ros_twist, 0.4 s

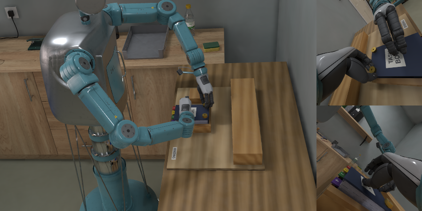R 421 -5 941, 0 71 -70, 0 70 71, 20, tips 15 30 124, 24 64 126, 6 65 125. L 510 42 933, 0 1 -100, -53 85 0, 20, tips 16 -27 124, 24 -63 126, 6 -61 126. Base. Camera 599 -1634 2138, -15 80 -58, 99 11 -10

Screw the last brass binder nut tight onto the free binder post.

right_twist: {linear: {x: 0.000, y: 0.000, z: 0.000}, angular: {x: 0.00, y: 0.00, z: 0.00}}
right_gripper: {position: 0.041}
right_thumb: {thumb_x: 0.000, thumb_y: 0.000, thumb_z: 0.000}
right_index: {index_x: 0.000, index_y: 0.000, index_z: 0.000}
right_middle: {middle_x: 0.000, middle_y: 0.000, middle_z: 0.000}
left_twist: {linear: {x: 0.001, y: 0.001, z: 0.002}, angular: {x: -0.01, y: 0.00, z: 0.41}}
left_gripper: {position: 0.000}
left_thumb: {thumb_x: 0.004, thumb_y: -0.044, thumb_z: -0.014}
left_index: {index_x: -0.002, index_y: 0.017, index_z: -0.007}
left_middle: {middle_x: -0.002, middle_y: 0.013, middle_z: -0.009}
cmd_vel: {linear: {x: 0.000, y: 0.000}, angular: {z: 0.000}}
